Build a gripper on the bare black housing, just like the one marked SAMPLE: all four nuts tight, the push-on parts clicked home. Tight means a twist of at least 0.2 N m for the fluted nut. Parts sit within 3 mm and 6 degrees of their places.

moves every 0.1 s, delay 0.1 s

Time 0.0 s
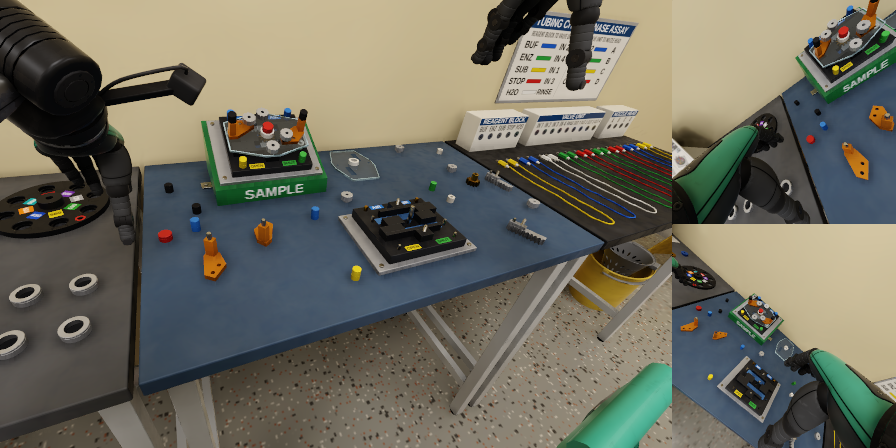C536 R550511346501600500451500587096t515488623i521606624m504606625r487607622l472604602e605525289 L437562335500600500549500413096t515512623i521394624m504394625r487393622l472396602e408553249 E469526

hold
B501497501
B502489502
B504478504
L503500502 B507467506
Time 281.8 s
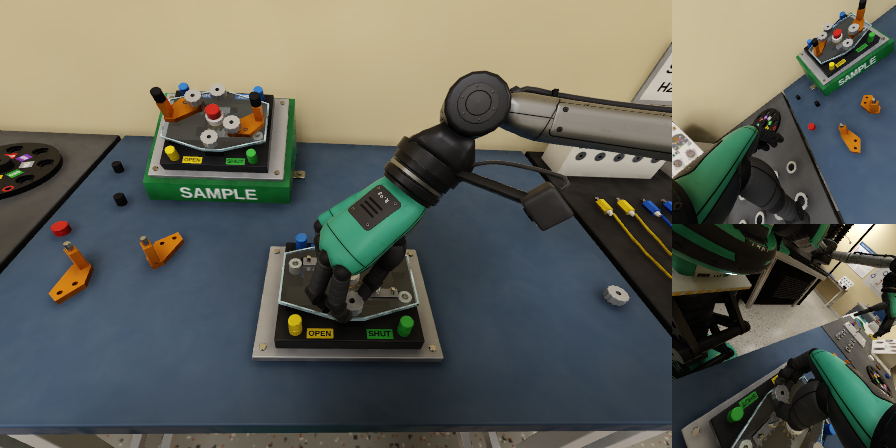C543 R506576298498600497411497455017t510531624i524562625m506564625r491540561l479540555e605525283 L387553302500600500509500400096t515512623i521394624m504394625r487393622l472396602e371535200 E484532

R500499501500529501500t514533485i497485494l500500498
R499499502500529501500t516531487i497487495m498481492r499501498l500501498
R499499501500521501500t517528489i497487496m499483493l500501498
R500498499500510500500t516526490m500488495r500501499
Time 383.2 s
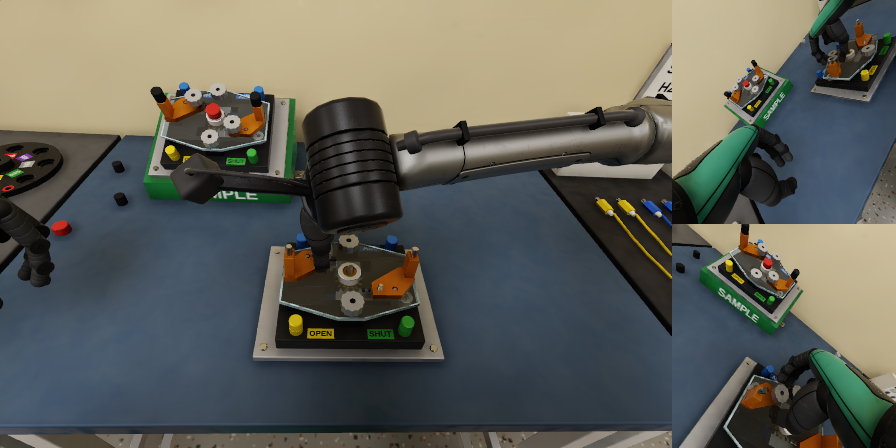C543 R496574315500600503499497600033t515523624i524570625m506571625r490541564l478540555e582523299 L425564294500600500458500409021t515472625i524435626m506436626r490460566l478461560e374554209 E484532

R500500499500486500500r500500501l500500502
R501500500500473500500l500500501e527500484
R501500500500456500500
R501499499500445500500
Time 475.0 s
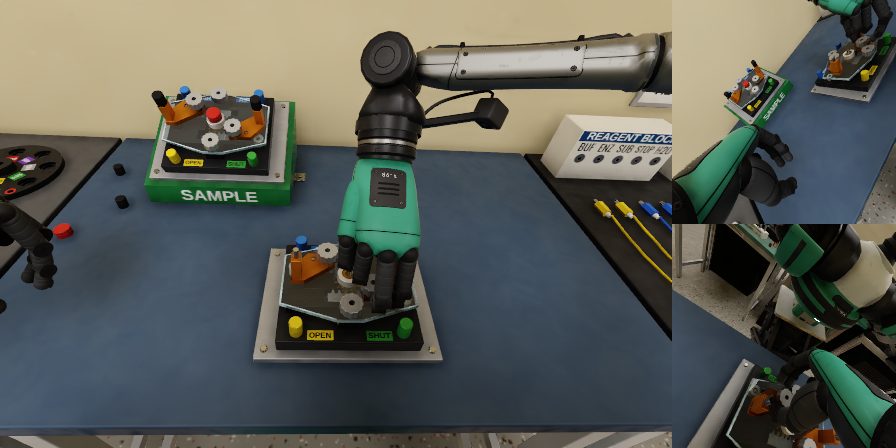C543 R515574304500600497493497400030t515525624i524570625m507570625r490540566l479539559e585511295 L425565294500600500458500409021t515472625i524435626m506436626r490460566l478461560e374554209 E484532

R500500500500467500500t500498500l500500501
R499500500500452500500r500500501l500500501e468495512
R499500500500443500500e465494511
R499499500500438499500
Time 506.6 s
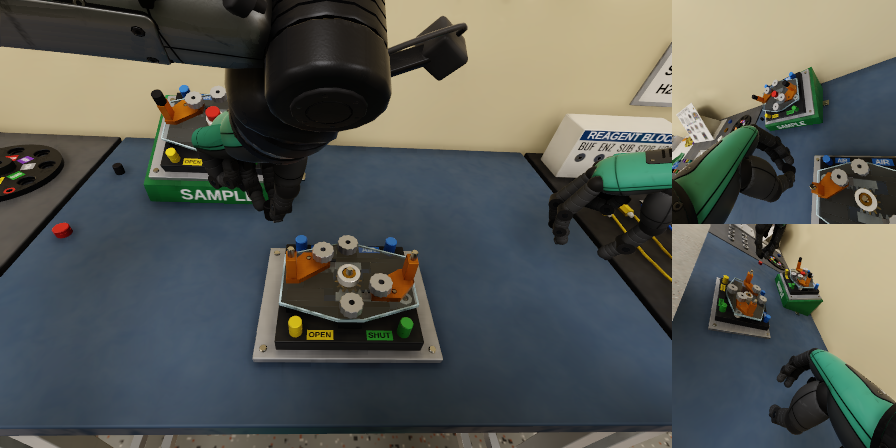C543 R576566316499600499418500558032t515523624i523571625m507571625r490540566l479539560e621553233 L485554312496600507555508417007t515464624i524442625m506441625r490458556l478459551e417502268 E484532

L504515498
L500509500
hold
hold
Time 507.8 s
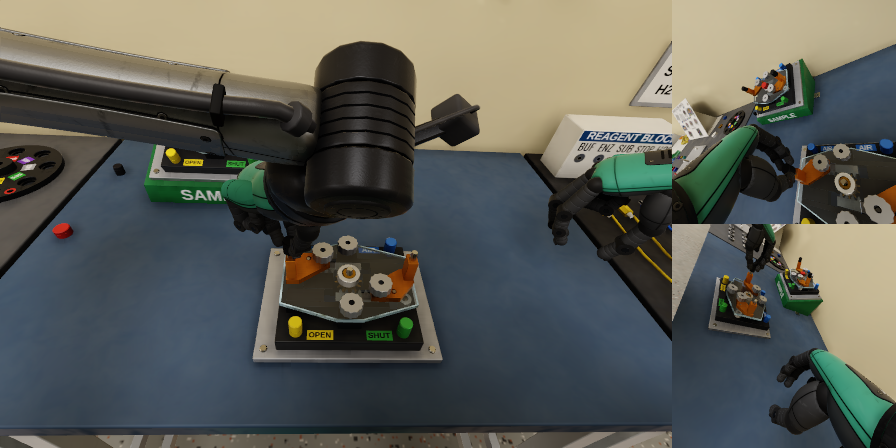C543 R576566316499600499418500558032t515523624i523571625m507571625r490540566l479539560e621553232 L488563310497600508555508417007t515464624i524442625m506442625r490457556l478458551e420505270 E484532

hold
L499503500500505500500t502481492i498510496m500509495
L499504500500510500500t503475489i498513495m500512494
L499506500500513500500m500512494
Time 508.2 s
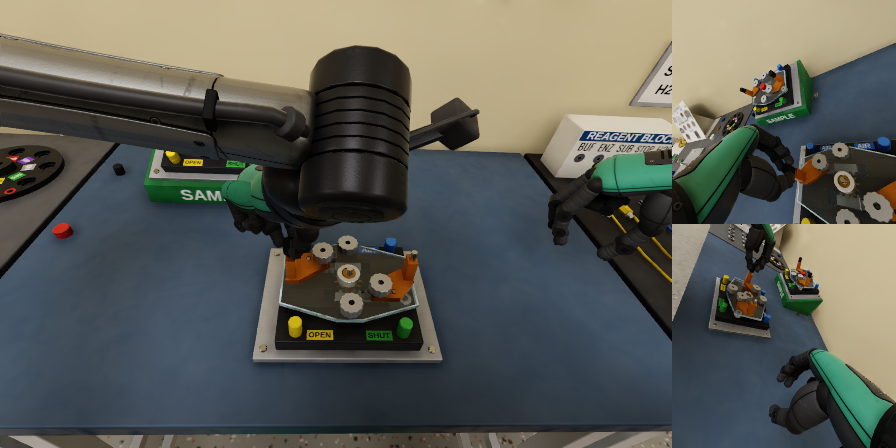C543 R576566316499600499418500558032t515523624i523571625m507571625r490540566l479539560e621553232 L488564310497600508551508414007t515463624i524442625m506442624r490457556l478458551e419506270 E484532

L499507500500514500500t503472488i497515494m499515493
L499508500500514500500t503472487m499515492
L499509500500515500500
L498510501500516500500t503474488m501513493e483505493
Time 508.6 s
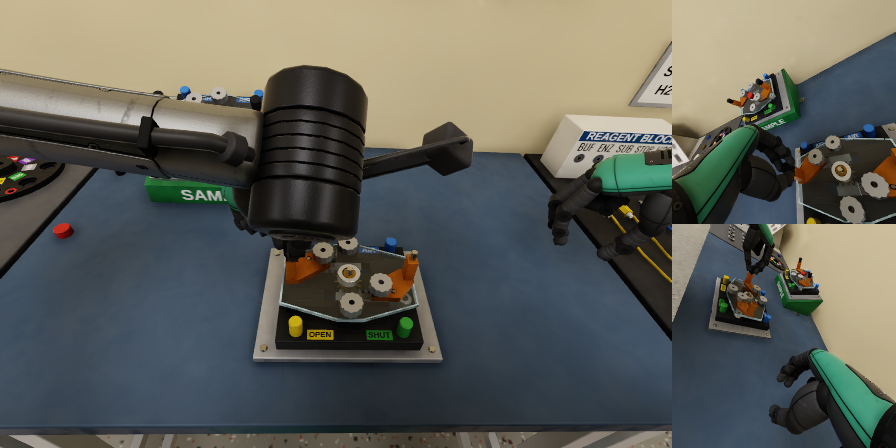C543 R576566316499600499418500558032t515523624i523571625m507571625r490540566l479539560e621553233 L488565310499600509534509406004t515462623i525443625m505442624r490457556l478458551e414507269 E484532

R500500501 L499511501499514500500t503475489i496513494e485504494
L499508501499499500500e501502501
L501508501499483500500t502476490i496513495m500512495e518501510
L501508501499473500500e528501514
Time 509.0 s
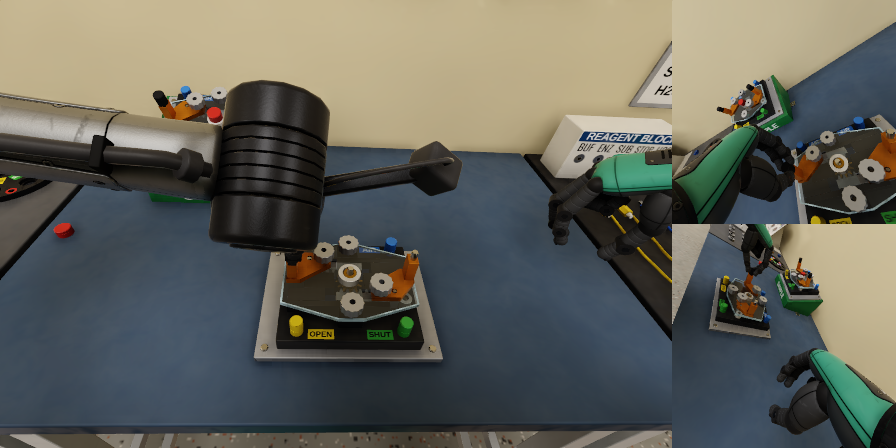C543 R576566316499600500418500558032t515523624i523571625m507571625r490540566l479539560e621553233 L488566310499600509527509404005t515463623i525443625m506442624r490457556l478458551e410508267 E484532

L501508501499472500500e528501512
L499508501499481500500
Lt507477491i497510496
Lt508479491i497509496m499514493
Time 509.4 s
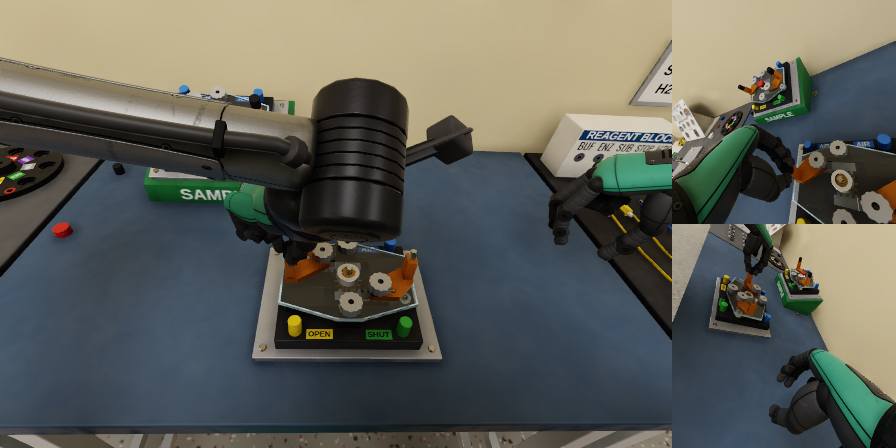C543 R576566316499600499418500558032t515523624i523571625m507571625r490540566l479539560e621553233 L488566310497600509554509417005t510462623i524445624m506441625r490457556l478458551e420507271 E484532

Lt509479492
L499506500t506485495i498507498m500510496
L499504500499499500500t502495499i499503499m500503499
L499501500t499500500i501500500m500499500
Lt500501500i500499500m500498501
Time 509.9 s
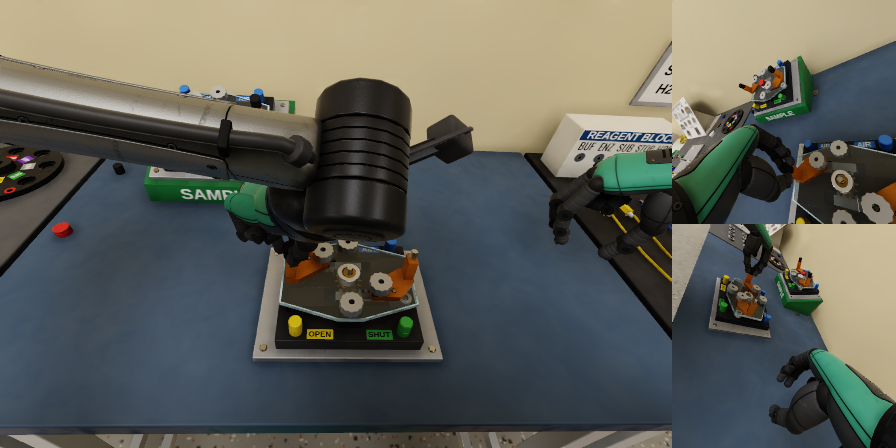C543 R576566316499600499418500558032t515523624i523571625m507571625r490540566l479539560e621553233 L489566310497600508555509417007t511464624i525444625m506441625r490457556l478458551e420507271 E484532

L499501500t500501500i500498500m500498500
L499501500500499500500t500502500i499498500m500498500
Lt501506500i500494500m500495500r500501501l500501501
Lt503507500i500493500r500502504l500500503
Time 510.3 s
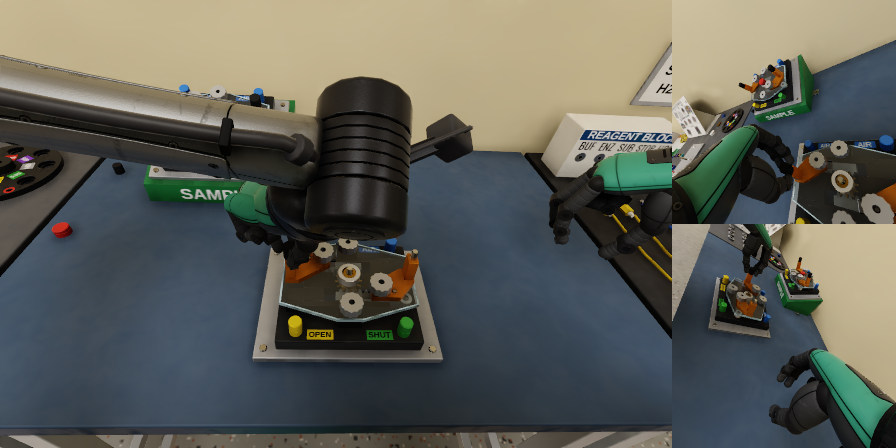C543 R576566316499600499418500558032t515523624i523571625m507571625r490540566l479539560e621553232 L489567310497600508556508417012t510466624i525441625m506438625r490457556l478458551e420507271 E484532

Lt504505500i499494500m500498500r500501503l501502505
Lt503502500r500501507l501501503
L500495500t502505500i499495500m500496500l501502505
L500487500t501507500i500493500m500493500
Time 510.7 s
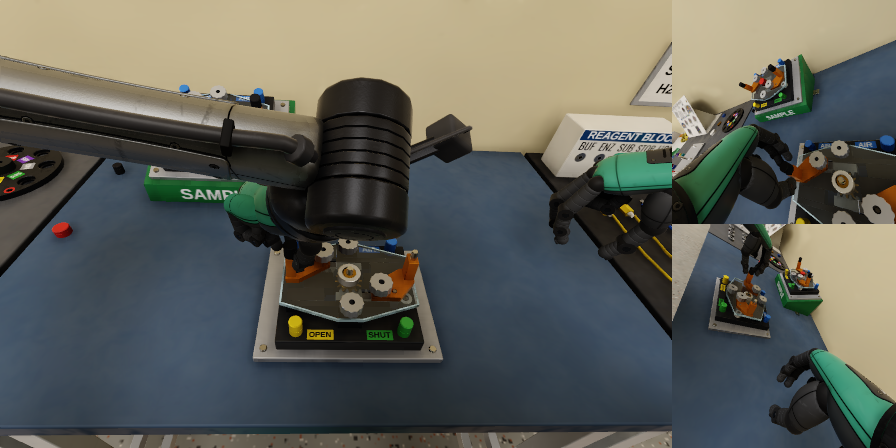C543 R576566316499600499418500558032t515523624i523571625m507571625r490540566l479539560e621553232 L488567310497600508556508417023t514472624i524434625m506434625r490459562l478460556e421507271 E484532

L492478502r500500502
L478472506r500500502l500500501
L462475511499500500500
L450485515e460500478
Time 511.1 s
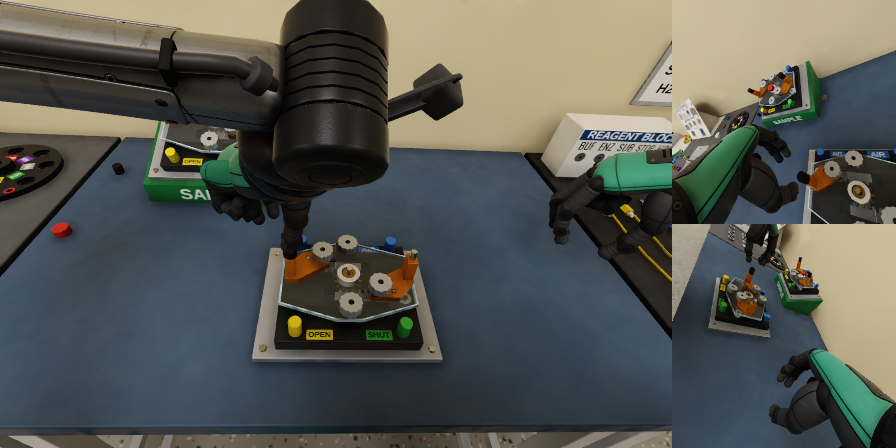C543 R576566316499600499418500558032t515523624i523571625m507571625r490540566l479539560e621553232 L483557312497600508556508417036t515478624i524428625m506428625r490460566l478461559e416505268 E484532

L444496517499500500500e458504475
L442502517e460509474
L443505517499500500500e463512474
L443509516e466513473
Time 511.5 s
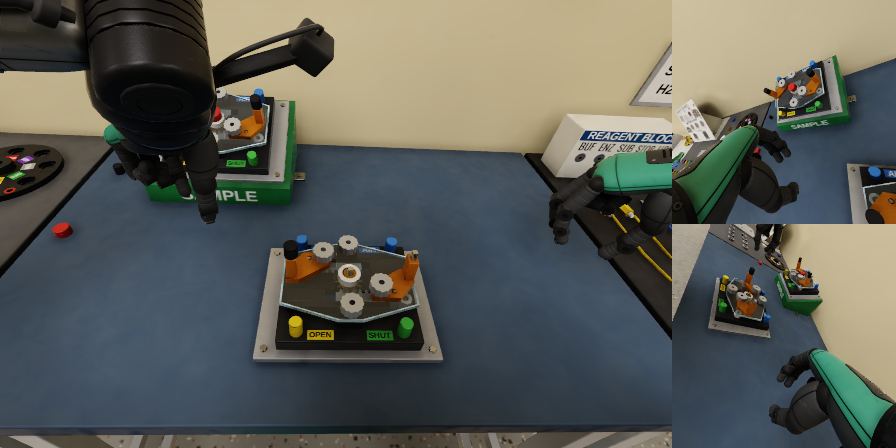C543 R576566316499600499418500558032t515523624i523571625m507571625r490540566l479539560e621553232 L461556319497600506556507417036t515479624i524428625m506428625r490460566l478461559e400506259 E484532

L444510517e470512473
L444513516499500500500e474514475
L444514516e478515477
L444516516e482515479
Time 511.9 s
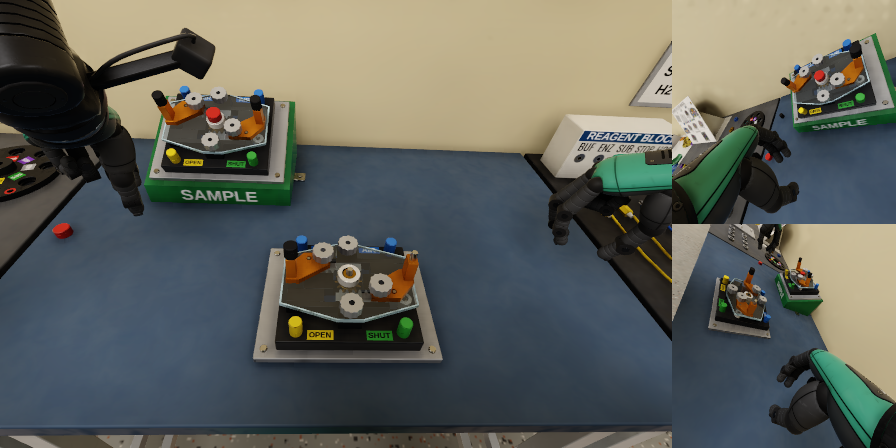C543 R576566316499600499418500558032t515523624i523571625m507571625r490540566l479539560e621553232 L438561326498600504556505417036t515479624i524428625m506428625r490460566l478461559e387512249 E484532

L445518516500499500500e485516482
L446519516e488512484
L448523515500500500500
L451527514499500500500
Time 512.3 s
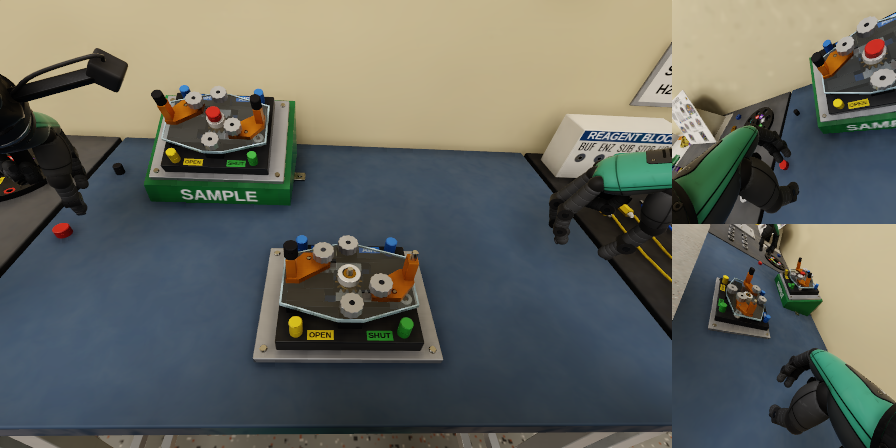C543 R576566316499600499418500558032t515523624i523571625m507571625r490540566l479539560e621553232 L415568333498600504556504417036t515479624i524428625m506428625r490460566l478461559e381517241 E484532

L458528513
L470530509
L483527505
L493520502
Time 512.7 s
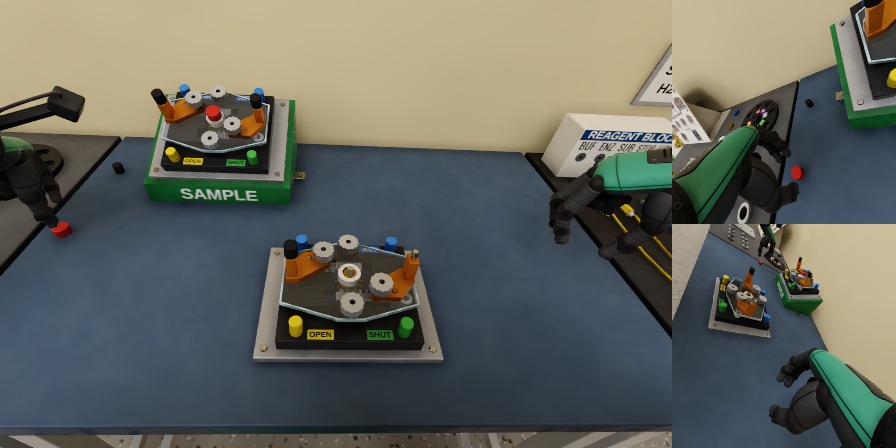C543 R576566316499600499418500558032t515523624i523571625m507571625r490540566l479539560e621553232 L400580337498600502556503417036t515479624i524428625m506428625r490460566l478461559e378523238 E484532

L499512501
hold
hold
hold
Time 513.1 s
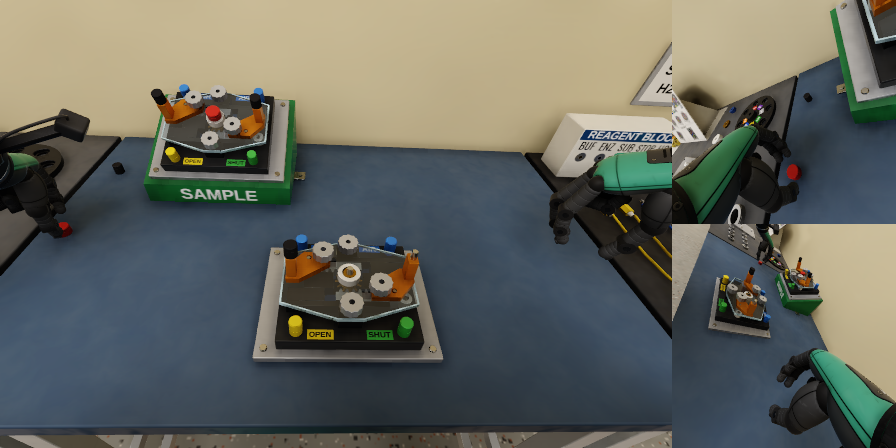C543 R576566316499600499418500558032t515523624i523571625m507571625r490540566l479539560e621553232 L399584338498600503556503417036t515479624i524428625m506428625r490460566l478461559e378525238 E484532

hold
L501505499t500496500i500504500m500504500
L501510499
L500511500t500500501i500499500m501500500
L500507500t501491499i499503500m500504499r500500499
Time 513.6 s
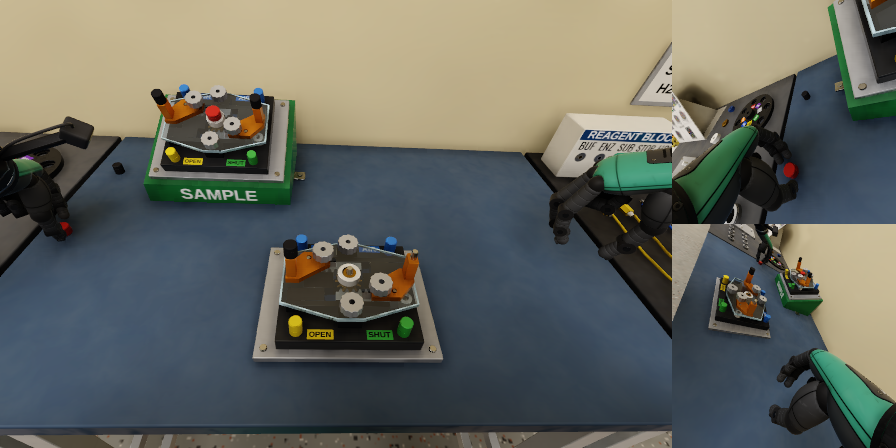C543 R576566316499600499418500558032t515523624i523571625m507571625r490540566l479539560e621553232 L399587338498600503556503417030t515476624i524431625m506431625r490460566l478461559e378526238 E484532

L500503500t500500501i500501500m500501500r501500500e501497501
Lt501493499i499503500m500504499r500500499
L500500500t500503501i500500501m500499501r500500501
hold
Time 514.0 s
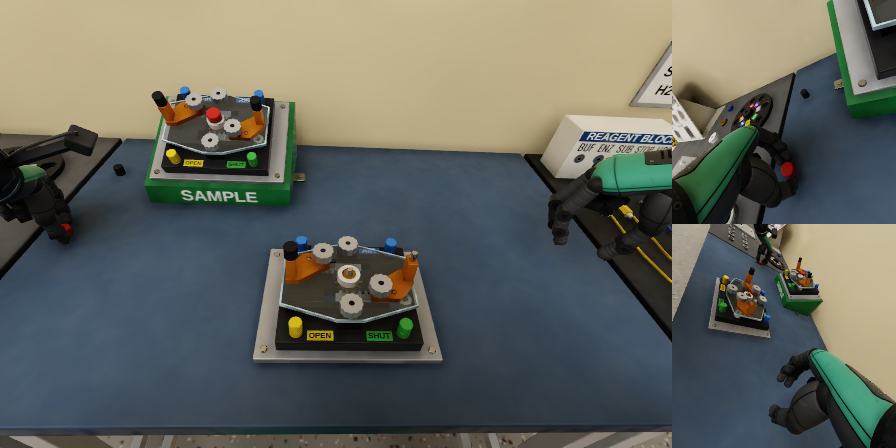C543 R576566316499600499418500558032t515523624i523571625m507571625r490540566l479539560e621553233 L399588338498600503556503417024t516472624i523432625m506433625r490460566l478461559e378526239 E484532

hold
hold
Lt500496500i500507500m500506500
Lr500500499
Lt500495500i500507500m500506500
